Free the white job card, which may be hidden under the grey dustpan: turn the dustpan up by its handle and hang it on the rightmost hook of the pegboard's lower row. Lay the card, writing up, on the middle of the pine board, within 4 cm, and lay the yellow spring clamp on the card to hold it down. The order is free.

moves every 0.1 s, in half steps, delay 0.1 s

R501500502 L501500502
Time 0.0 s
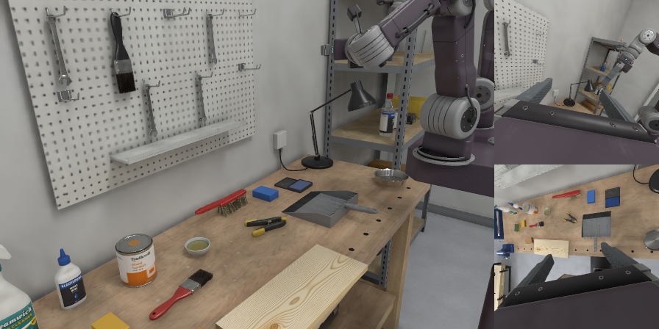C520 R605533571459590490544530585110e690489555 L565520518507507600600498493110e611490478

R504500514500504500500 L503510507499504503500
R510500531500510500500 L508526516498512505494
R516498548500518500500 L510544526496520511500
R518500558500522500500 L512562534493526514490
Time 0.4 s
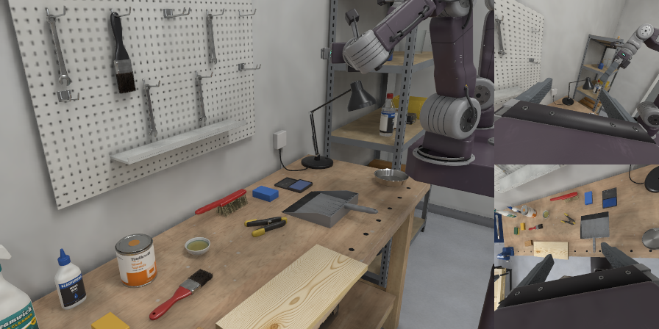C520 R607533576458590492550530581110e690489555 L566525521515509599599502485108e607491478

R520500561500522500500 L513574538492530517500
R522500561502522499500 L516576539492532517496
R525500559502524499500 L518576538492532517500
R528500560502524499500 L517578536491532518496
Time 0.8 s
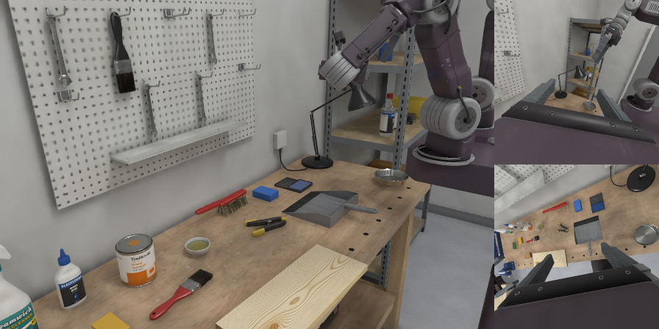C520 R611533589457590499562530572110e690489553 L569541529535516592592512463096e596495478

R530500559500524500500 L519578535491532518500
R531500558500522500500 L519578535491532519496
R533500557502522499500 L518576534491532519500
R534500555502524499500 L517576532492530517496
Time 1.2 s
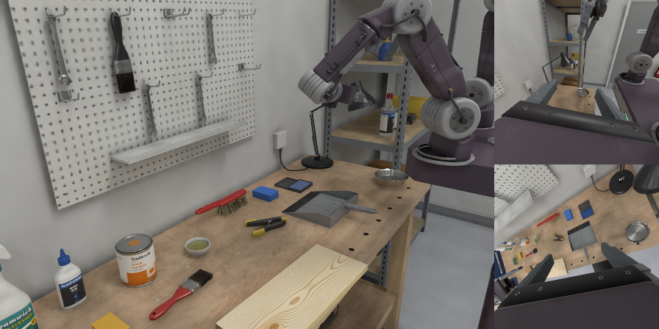C520 R617533599457590505572531562110e689489553 L572556535552525582580520443088e588499482

R531500547502522499500 L517578532492530517500
R527500538501516497500 L517578532491532519496
R518500525501510497500 L516578530491532519500
L518576529493530519496
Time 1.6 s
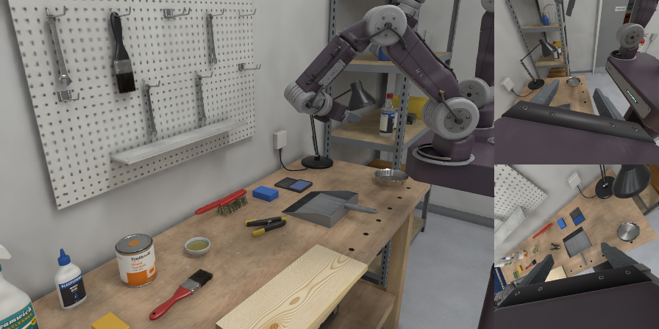C520 R622533609459591511580530552110e688489553 L575575543567538564558526423080e577507492

L518576529493530519500
R502498499 L517578527493532519496
L517578527493532519500
L517578527491530519497
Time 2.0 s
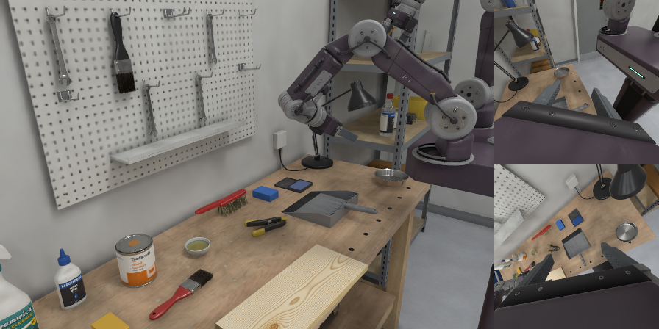C520 R622533609460591512581529551110e688489553 L579591549575549545535528411072e572515503

L517576527491530519500
L519576526493532519496
L518578525493532519500
L517578523493530519500
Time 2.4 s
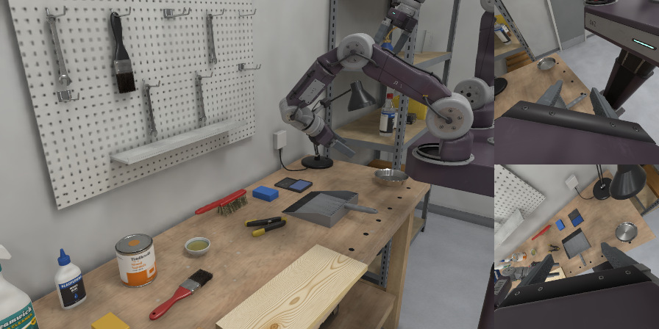C520 R622533609460591512581529551110e688489553 L582606554576559526513526404065e571521513

L515576524493530519500
L516576526493532519500
L518576525493532519500
L517576523496532520500
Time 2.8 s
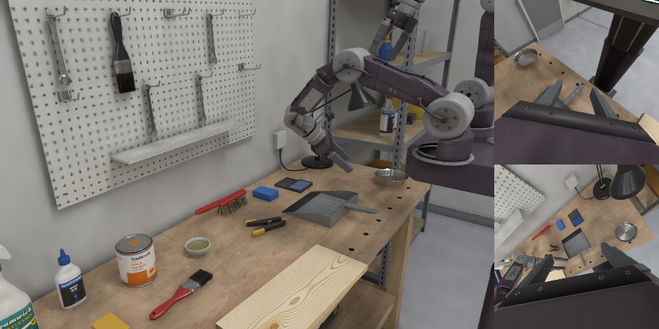C520 R622533609460591512581529551110e688489553 L585623560572570505487521403065e572531525

L517576523496532520500
L517576523493530519500
L515576522493530519500
L515576522495532518500
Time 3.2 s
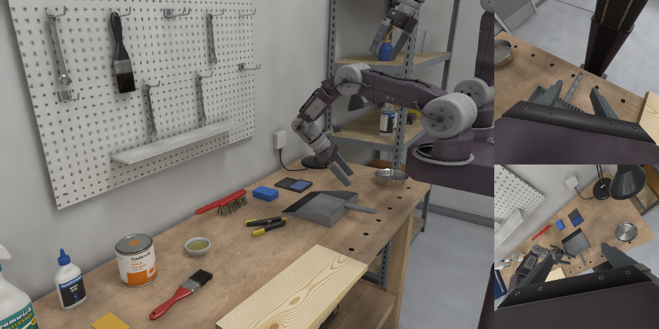C520 R623533609460591512581529551110e688489553 L588639565561578485462513408065e578543537

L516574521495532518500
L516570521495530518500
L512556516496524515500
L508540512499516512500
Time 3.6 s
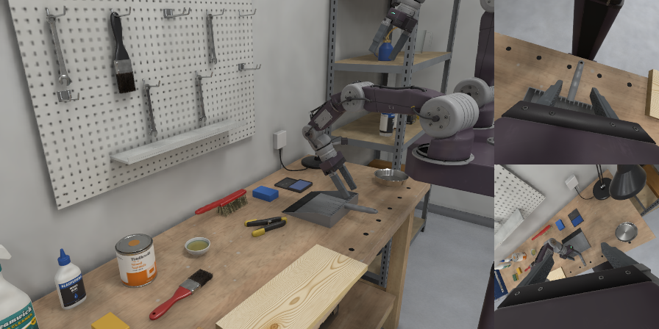C520 R623533610460591512581529551110e688489553 L591654570546583469441503419065e586558546

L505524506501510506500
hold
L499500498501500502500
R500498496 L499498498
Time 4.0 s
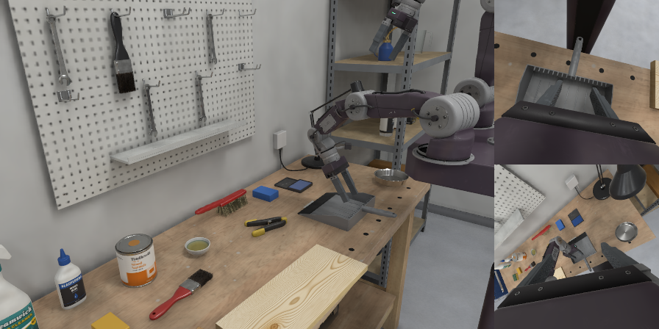C520 R623533610459591512581529551110e688489553 L592659571541585466436500423065e590565548

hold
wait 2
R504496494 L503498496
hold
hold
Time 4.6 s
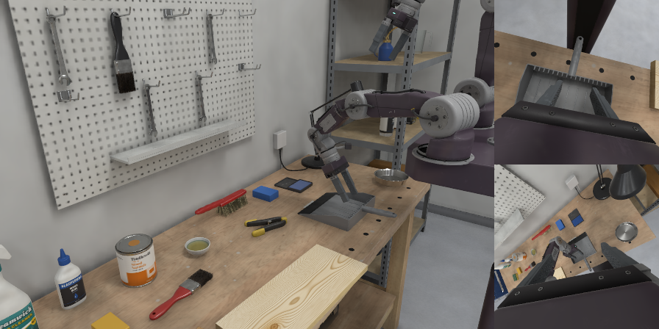C520 R623533609459591512581529551110e688489553 L592659571541585466436500423065e590564548

hold
L503498496
L519500489
L539502480500502500500
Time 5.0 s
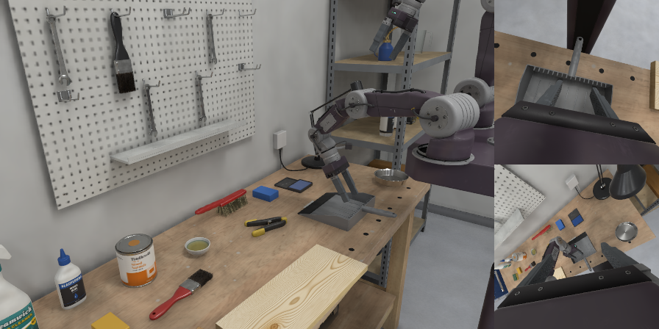C520 R623533609459591512581529551110e688489553 L594659570541585466436500423065e590562548

L559506470
L570506465
L561504469
L541502479
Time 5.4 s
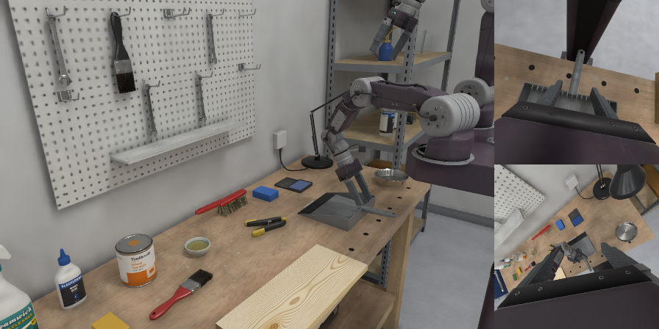C520 R623533609459591512581529551110e688489553 L607660564540585466436500424065e595553551

L521500488
hold
hold
hold
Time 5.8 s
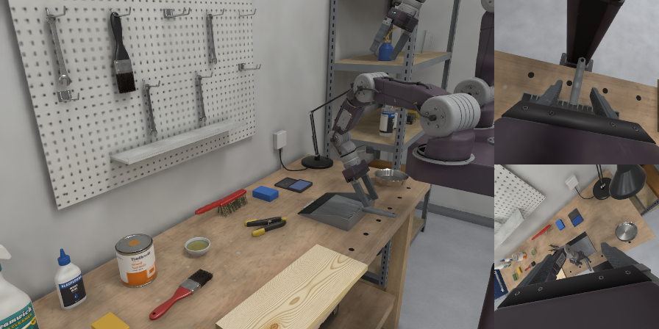C520 R623533609459591512581529551110e688489553 L609661563540585466436500423065e597552551

L506516493500500500491
L514534487500500500480
L520546482
L522548481500500500495
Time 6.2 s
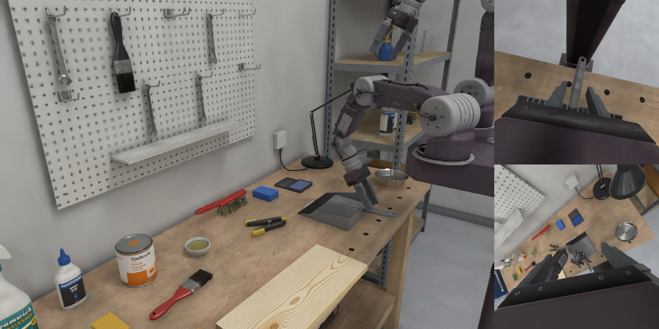C520 R623533609459591512581529551110e688489553 L611665562541585466436500424045e597554551

L518542483
L514530487
L507514492
hold
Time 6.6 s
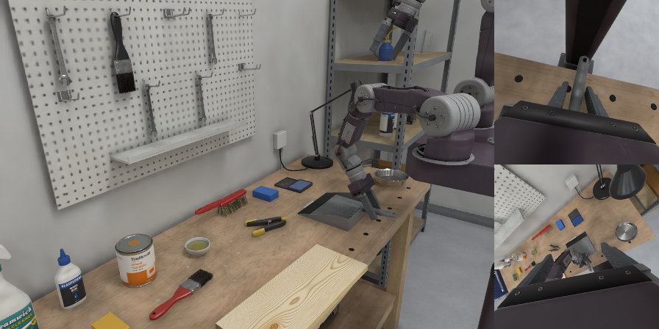C520 R623533609459591512581529551110e688489553 L614673559541584465435499424040e598561552

L501500497
L501500497502500499460
hold
L499498498
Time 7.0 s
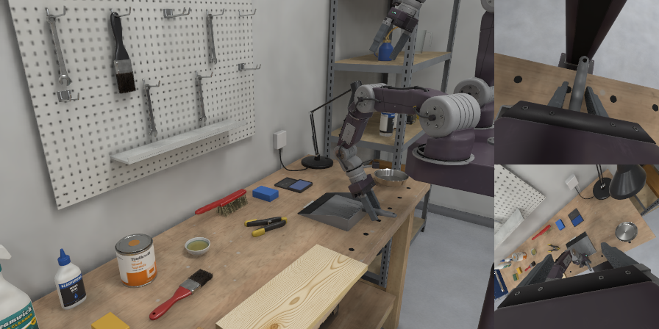C520 R623533609459591512581529551110e688489553 L615674558541585466436500424040e598561552

hold
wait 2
L499496498
L499484498
L498468501501500502500
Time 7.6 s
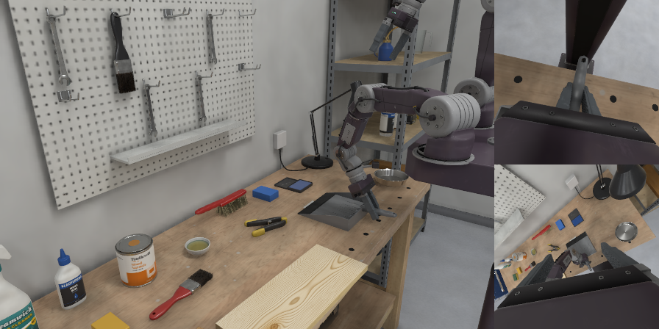C520 R623533609459591512581529551110e688489553 L615673558541584466435500424022e598561552

L491448509
L481432516501500502500
L470426525
L464432528
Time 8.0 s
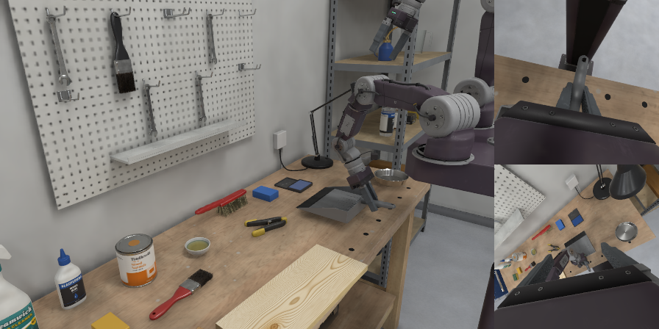C520 R623533609459591512581529551110e688489553 L612664560541585466436500423022e597553552

L469450523
L479466516
L490482507
hold
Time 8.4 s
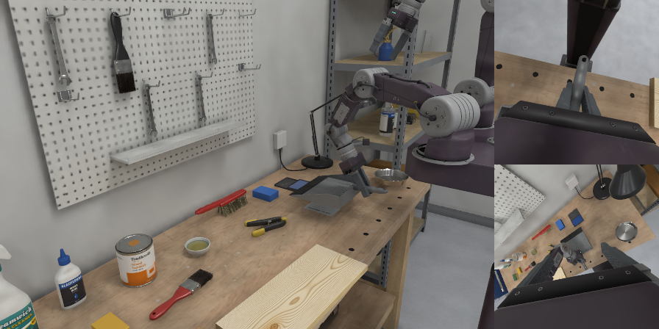C520 R623533609459591512581529551110e688489553 L606653565541584465436500423022e596548550

hold
hold
hold
L493490503506506504500
L485480509513514505500
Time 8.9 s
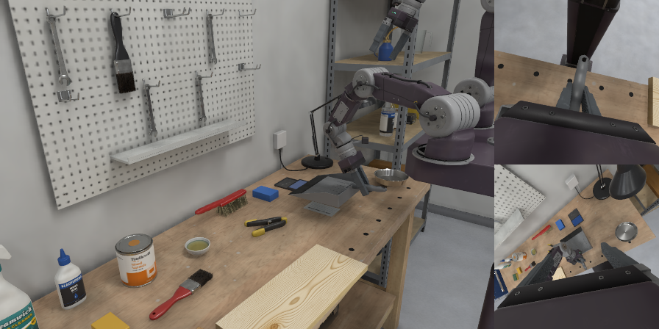C520 R623533609459591512581529551110e688489553 L606652566541584465436500423022e595548550

L478468515518524505500
L473462517518528505500
L472460520520532506500
L470460521520532506500
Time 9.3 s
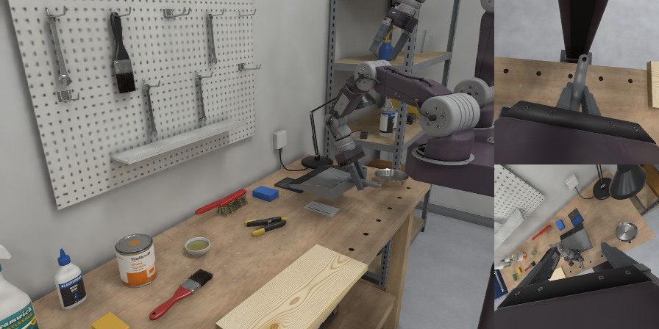C520 R623533609459591512581529551110e688489553 L601646569533589469423507437022e597539548

L470458521520532506500
L470458521519532509500
L470460521519532509500
L470460521519532509500
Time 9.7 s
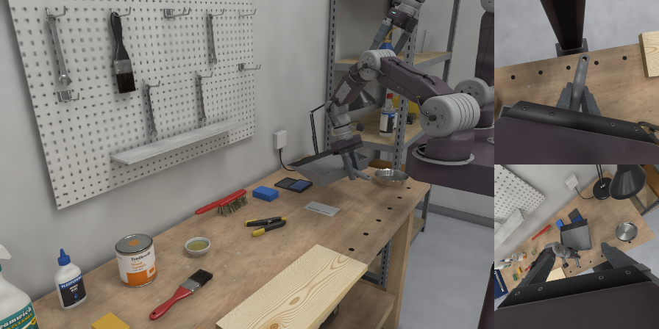C520 R623533609459591512581529551110e688489553 L594638574522594475410510459022e599531546

L470458521519532509500
L470458521519532507500
L470458521517532508500
L469458523518532509500
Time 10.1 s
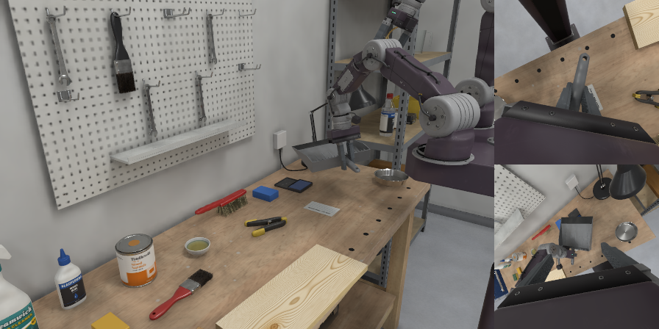C520 R623533609459591512581529551110e688489553 L589630578514597482403510480022e600526543

L469456523517534512500
L470456521517534512500
L470456521517532512500
L470456521514532511500
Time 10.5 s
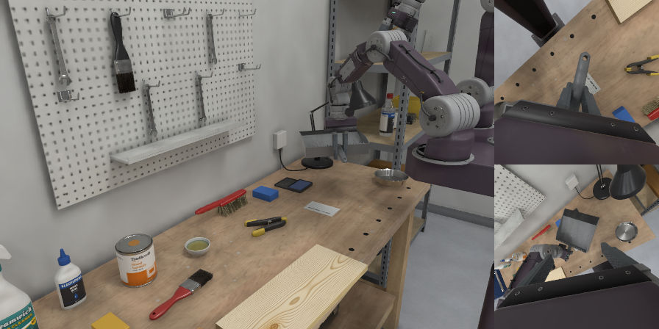C520 R623533609459591512581529551110e688489553 L582622583503600491400504506022e601520540

L469456523515532513500
L469456523513532514500
L471456522513532514500
L471454522511534515500
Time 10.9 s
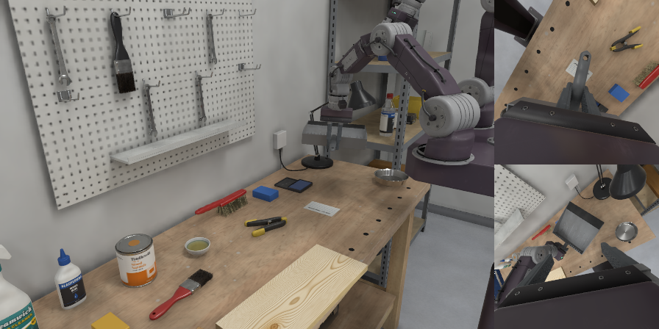C520 R623533609459591512581529551110e688489553 L575613588493600500405493530021e603515536

L468454521512534516500
L469454523510532517500
L470454521510532517500
L471454522510532517500
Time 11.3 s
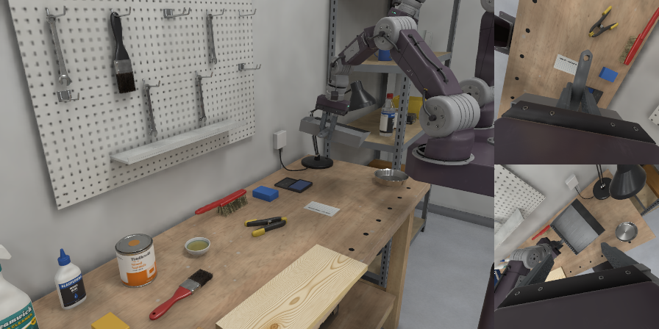C520 R623533609459591512581529551110e688489553 L568603594481598510419479554021e604510532

L471454522508532518500
L469452523507532519500
L469452523507532519500
L468452521505530520500
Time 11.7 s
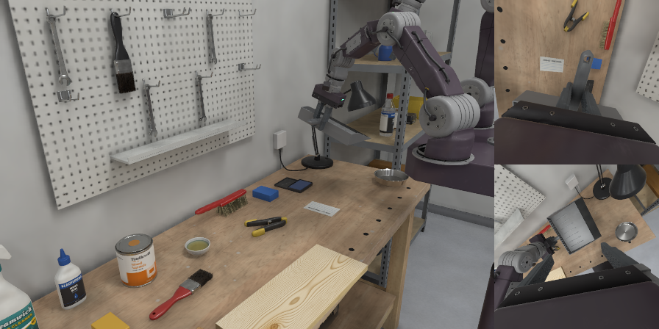C520 R623533609459591512581529551110e688489553 L561594599472594520438466571022e605507530

L470452521505530520500
L470452521506530522500
L471452522504530522500
L471452522502530523500
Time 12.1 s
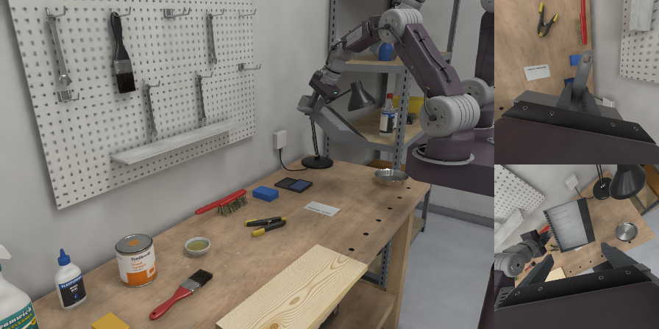C520 R623533609459591512581529551110e688489553 L555586603464589528459458581022e605506528

L470452521502528523500
L468452521502528523500
L471450522500528524500
L471450522498528525500
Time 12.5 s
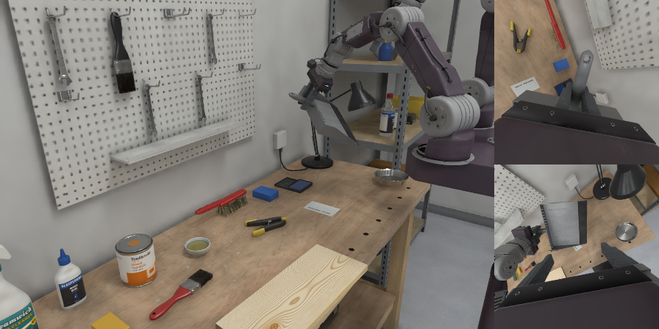C520 R623533609459591512581529551110e688489553 L548575609455581537489453588022e605505527

L471450522498526525500
L470452521498526525500
L472452520499524527500
L470450521497524528500
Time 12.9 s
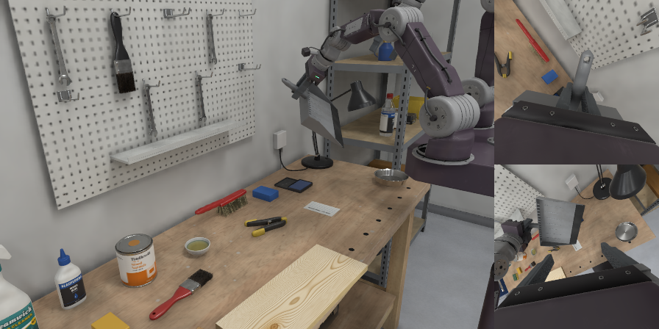C520 R623533609459591512581529551110e688489553 L542566613449574543512456589022e604505527

L472450520496524529500
L472450520496524529500
L472452520496522530500
L472450520496520530500
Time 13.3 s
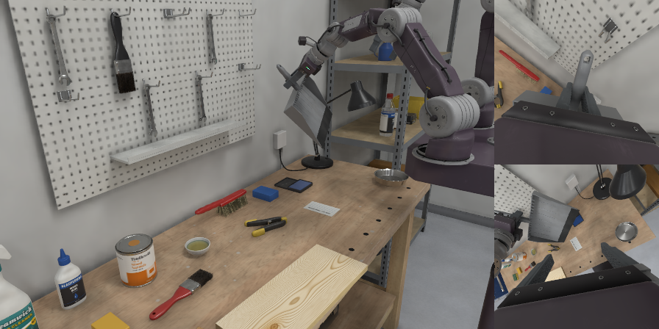C520 R623533609459591512581529551110e688489553 L534555619442563551539466586022e603506527

L474452519496518530500
L474454521498518529500
L469472523497516526500
L465490525496512520500
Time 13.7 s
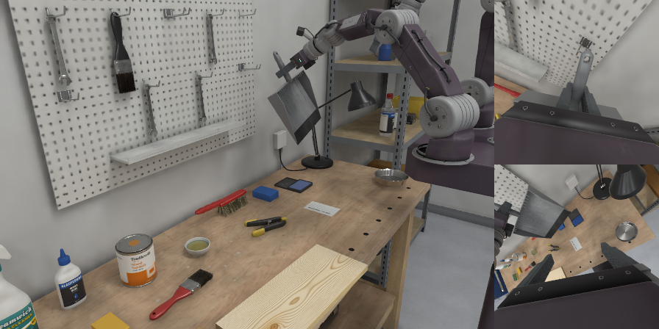C520 R623533609459591512581529551110e688489553 L528546624436551558557480580022e601508529

L471508522495508509500
L482516517497504499500
L493512508
L499502498
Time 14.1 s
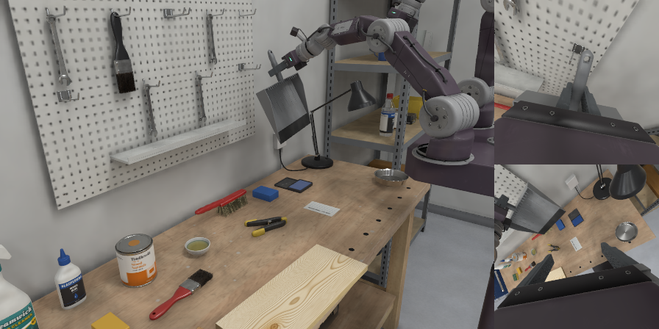C520 R623533609459591512581529551110e688489553 L523548628436549559561486578022e598513532

hold
hold
L503498496499500498500
hold
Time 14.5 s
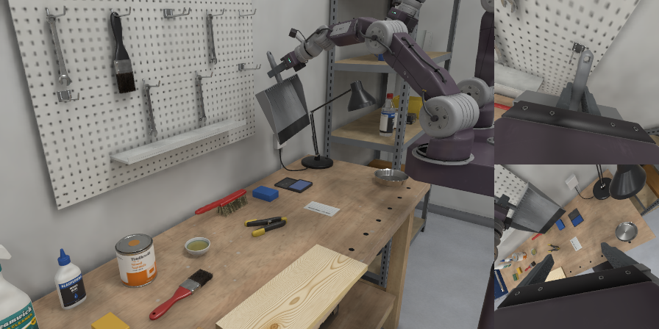C520 R623533609459591512581529551110e688489553 L522548629436549559561486578022e597513533

L502504495497500499500
L508512489496500497500
L517524483496500495500
L525536477492500493500
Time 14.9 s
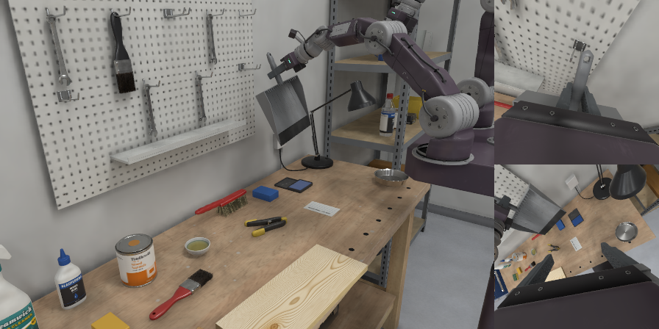C520 R623533609460591512581529551110e688489553 L523550628437551558561487578022e597514533

L530552470487500491500
L534564469486500489500
L535572466483502488500
L535574466482502486500
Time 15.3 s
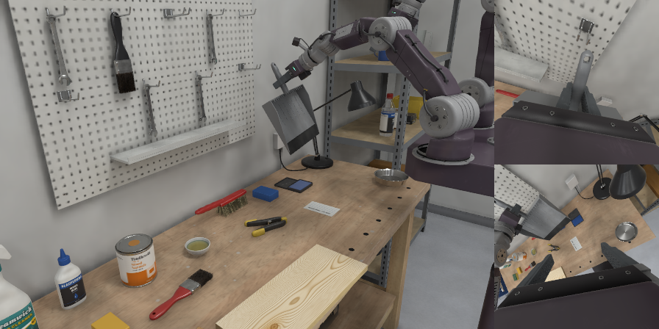C520 R623533609459591512581529551110e688489553 L528561623440559554560489579022e599511531

L535576466482502486500
L533578467482500486500
L533578467480500485500
L531580468479502483500
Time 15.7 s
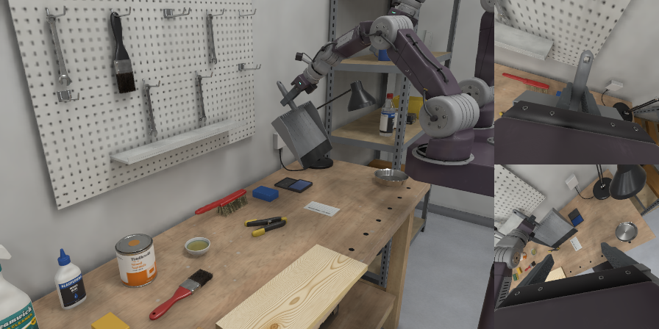C520 R623533609460591512581529551110e688489553 L536580616448572545560494579022e600511532

L530580470480502485500
L529580471480502485500
L527580472479500483500
L524578476481500482500
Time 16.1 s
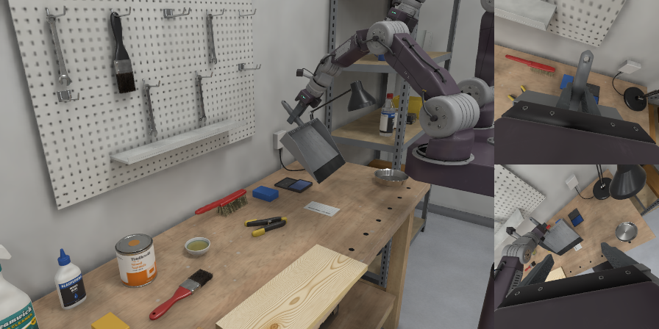C520 R623533609459591512581529551110e688489553 L542597611457583534561499579022e598517536

L521570479482502486500
L518558481485502487500
L513544485489500490500
L508530488492500493500
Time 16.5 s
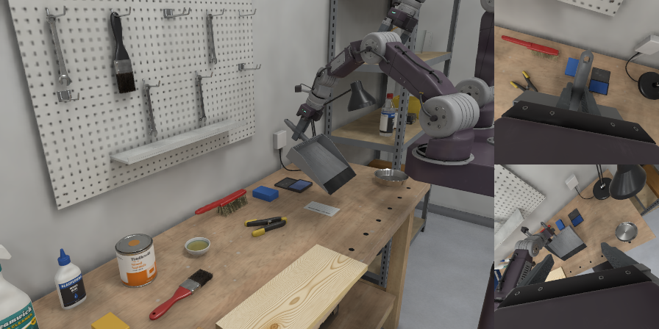C520 R623533609459591512581529551110e688489553 L545611608465590525562502579022e596522539

L507516490494502496500
L504504494
L503498496
L503496496499500498500
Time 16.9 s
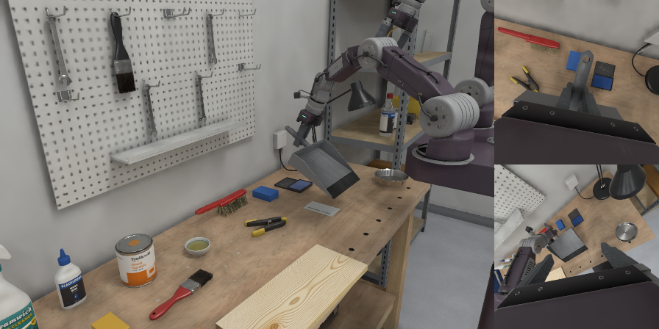C520 R623533609459591512581529551110e688489553 L546615606468592521562504578022e595525541

hold
hold
L501510497
L501524497
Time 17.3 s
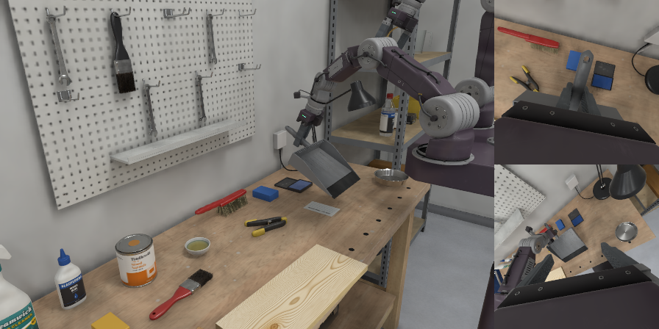C520 R623533609459591512581529551110e688489553 L546616606468592521562504578022e595526541

L500538496
L502550495
L503562496
L503570496
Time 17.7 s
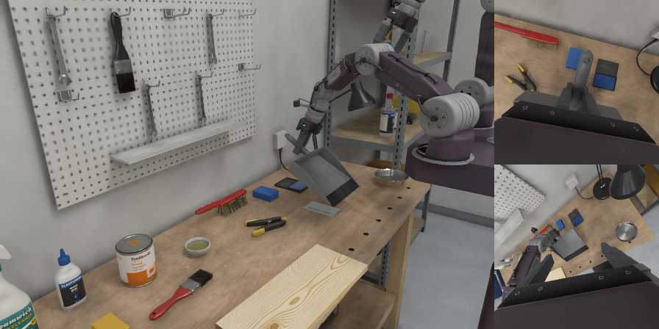C520 R623533609459591512581529551110e688489553 L546627606468592521562504578022e594531543

L503572496
L502570495
L503560496501500502500
L500546496503500505500
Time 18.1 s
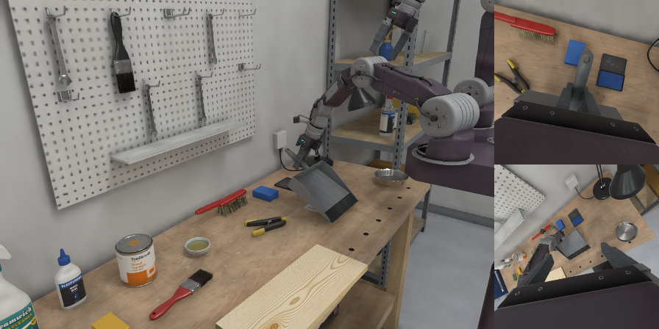C520 R623533609459591512581529551110e688489553 L546642606467592522562504578022e592541547

L500526496506500508500
L499512498507500510500
L498504501508500512500
L498500501508500512500
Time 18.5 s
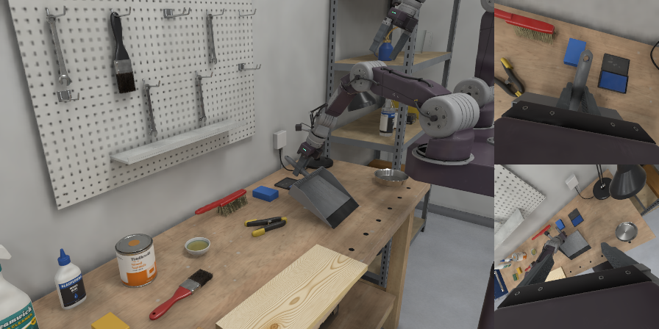C520 R623533609459591512581529551110e688489553 L546646606463590525562503579022e592542547

L498498501508502512500
L498498501505502511500
L498498501505500511500
L498496501505500511500
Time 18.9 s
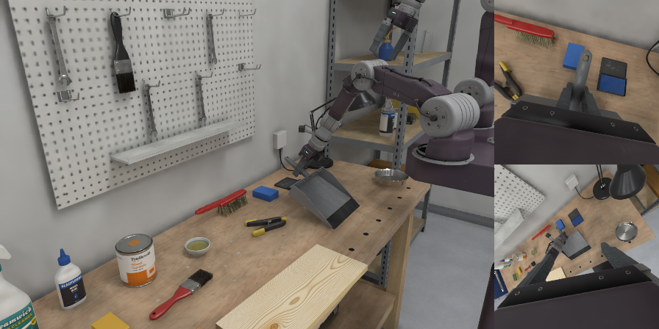C520 R623533609459591512581529551110e688489553 L545647607458585530562503578022e594541547

L498494501505500511500
L497494499505500511500
L497496499508500512500
L498496501508500512500
